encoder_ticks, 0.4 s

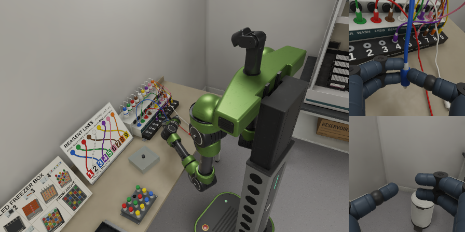R joints 75 -16 106 83 -58 3, 329 -638 930, 53 -84 -6, -84 -54 8, 22, tips 0 -20 130, 12 19 131, -12 19 131. L joints -17 -2 107 60 -57 60, 582 -37 940, 78 -38 -50, -32 -93 20, 3, tips 0 9 124, 12 -11 131, -12 -13 132. Torso joints 616. Base. Camera -358 844 2121, 53 -53 -67, -75 -66 -7
2906,1866,3255,2995,1388,2077,22,0,-20,130,12,19,131,-12,19,131,1854,2029,3270,2733,1395,2727,3,0,9,124,12,-11,131,-12,-13,132,616,0,0,2048

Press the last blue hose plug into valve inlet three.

2906,1866,3255,2995,1389,2077,22,0,-20,130,12,19,131,-12,19,131,1856,1995,3181,2907,1628,2262,0,0,-8,112,12,6,120,-12,7,119,616,0,0,2048
